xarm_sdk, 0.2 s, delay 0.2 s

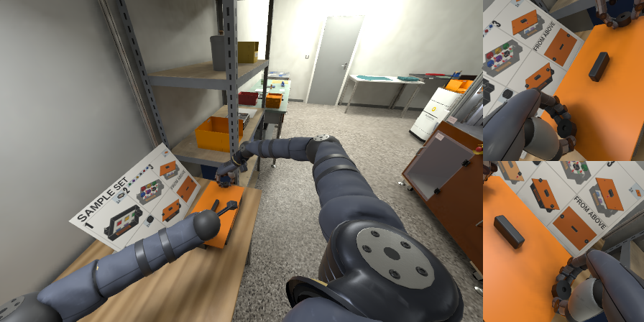R 605 -374 74, 0 0 -100, 65 76 0, 24, tips 14 28 124, 23 66 125, 5 68 125, -10 43 56, -22 42 51. L 455 -151 75, 0 0 -100, -100 -3 0, 24, tips 15 -28 124, 24 -67 125, 6 -67 125, -10 -43 56, -22 -41 51. Base. Head -41 36. Camera 117 -58 637, 61 -52 -59, -65 -76 0
right.set_servo_cartesian([604.6, -373.6, 73.7, -179.9, 0.1, 139.4])
right.set_gripper_position(214)
right.move_thumb(13.7, 27.6, 123.8)
right.move_index(23.2, 65.6, 125.3)
right.move_middle(5.5, 68.0, 125.4)
right.move_ring(-10.1, 43.1, 55.7)
right.move_little(-21.7, 41.5, 50.8)
left.set_servo_cartesian([455.3, -151.4, 75.0, 179.9, 0.3, -88.1])
left.set_gripper_position(215)
left.move_thumb(15.4, -27.6, 124.0)
left.move_index(23.8, -66.8, 125.2)
left.move_middle(5.6, -66.9, 124.8)
left.move_ring(-9.9, -43.0, 56.2)
left.move_little(-21.7, -41.4, 51.3)
base.move(0.0, 0.0, 0.0)
head.move(-40.5, 36.1)

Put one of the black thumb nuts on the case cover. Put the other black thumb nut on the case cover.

right.set_servo_cartesian([604.4, -373.6, 73.7, -179.8, 0.1, 114.1])
right.set_gripper_position(84)
right.move_thumb(15.5, 39.6, 120.8)
right.move_index(22.4, 60.0, 124.0)
right.move_middle(6.5, 60.1, 122.4)
right.move_ring(-10.2, 43.4, 55.5)
right.move_little(-21.3, 41.5, 50.8)
left.set_servo_cartesian([455.1, -151.1, 73.9, 179.8, 0.0, -113.3])
left.set_gripper_position(82)
left.move_thumb(15.4, -40.1, 120.9)
left.move_index(22.2, -60.9, 123.3)
left.move_middle(5.7, -60.2, 122.3)
left.move_ring(-10.0, -43.2, 56.1)
left.move_little(-21.0, -40.6, 52.1)
